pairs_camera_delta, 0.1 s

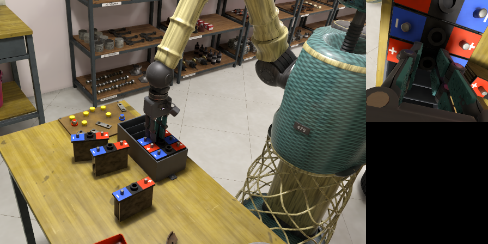R -98 39 1197, -11 82 57, -77 29 -57, 25. Base. Camera 835, 11 -81 -57

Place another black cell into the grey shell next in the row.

position x=+2 y=-15 z=-12 rotation rx=+0.0 ry=-0.1 rz=+0.1 | base forward=+0 left=+0 turn_left=+0.0
